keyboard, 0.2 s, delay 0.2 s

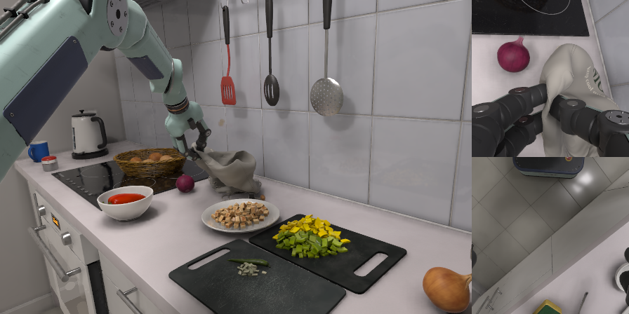R 156 150 -22, 0 100 0, 6 0 100, 152, tips 0 -92 177, 15 90 178, -15 90 178. L -131 227 998, 14 81 57, 75 -46 47, 0, tips 0 8 177, 15 -7 179, -15 -7 178. Camera 389, -1 25 97, 100 6 0

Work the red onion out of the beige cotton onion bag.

L> a2 f29 s1
